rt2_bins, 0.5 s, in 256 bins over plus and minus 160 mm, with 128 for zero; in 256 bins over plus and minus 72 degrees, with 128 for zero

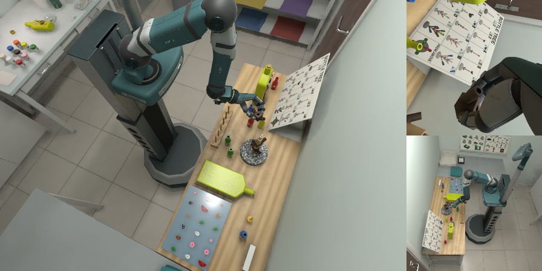R 531 107 275, 74 -37 -56, 45 89 1, 25, tips 14 26 124, 21 66 126, 4 66 125. Base. Camera 550 -421 1163, -21 35 -91, 91 41 -6

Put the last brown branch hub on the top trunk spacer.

0 163 77 135 136 144 106 229 128 128 128 128 128 128 128 128 128 128 128 128
